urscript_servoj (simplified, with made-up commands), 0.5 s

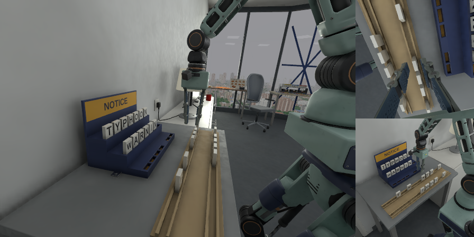R joints -3 24 -13 116 8 41 -104, 452 -61 139, 0 0 -100, 100 -2 0, 30. Torso joints 373. Base. Camera 392 544 312, 18 -94 -28, -98 -21 6
servoj([-0.0439, 0.4112, -0.2240, 2.0260, 0.1415, 0.7215, -1.8184])
rq_move(200)
set_torso([0.373])
set_base([0.000, 0.000, 0.0000])

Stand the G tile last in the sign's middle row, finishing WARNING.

servoj([-0.0625, 0.3307, -0.1944, 2.3454, 0.1438, 0.4874, -1.8002])
set_base([0.000, 0.000, -0.0001])
